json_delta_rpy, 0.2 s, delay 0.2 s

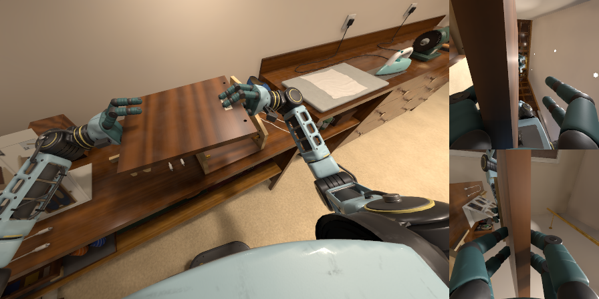R 469 -125 342, 0 98 22, 1 -22 98, 10, tips 18 -29 128, 19 -3 129, -19 -2 129, -19 -28 129. L 472 88 327, -1 -99 16, 0 16 99, 75, tips 19 40 131, 19 -51 129, -19 -51 129, -19 39 131. Base. Camera 126 -21 591, 58 -17 -80, -29 -96 0

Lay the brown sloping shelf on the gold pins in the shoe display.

{"right": {"position": {"x": -0.2, "y": -0.1, "z": 0.3}, "rotation": {"roll": 0.5, "pitch": 0.1, "yaw": 0.0}, "grip": 0.00, "thumb": {"thumb_x": 0.9, "thumb_y": -1.1, "thumb_z": 1.1}, "index": {"index_x": 0.0, "index_y": -0.5, "index_z": -1.5}, "middle": {"middle_x": 0.0, "middle_y": -0.3, "middle_z": -1.5}}, "left": {"thumb": {"thumb_x": 0.0, "thumb_y": 1.2, "thumb_z": 1.2}, "index": {"index_x": 0.0, "index_y": 4.8, "index_z": 0.9}, "middle": {"middle_x": 0.0, "middle_y": 10.0, "middle_z": 1.4}}}
